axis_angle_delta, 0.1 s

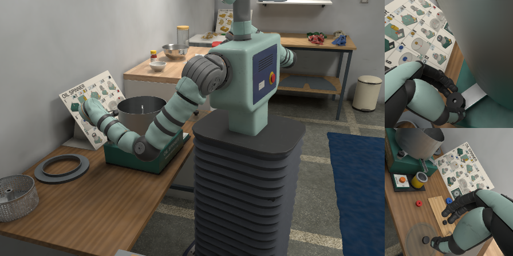R 302 -378 1076, 0 0 -100, 72 69 0, 33, tips 12 16 105, 21 62 105, 5 62 105. L 498 238 872, -19 -22 -96, -81 58 2, 25, tips 12 -18 105, 20 -55 106, 5 -56 105. Base. Camera -465 1087 1501, 49 -76 -43, -84 -54 -1

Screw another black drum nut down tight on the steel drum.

right position: 0.0 0.0 0.0; thumb: 0.0 0.0 0.0; middle: 0.0 0.0 0.0
left position: 0.0 0.0 0.0; gripper: 0.8; thumb: 0.1 -0.4 0.0; index: 0.0 0.4 0.0; middle: 0.0 0.6 -0.1
base: 0.0 0.0 0.0
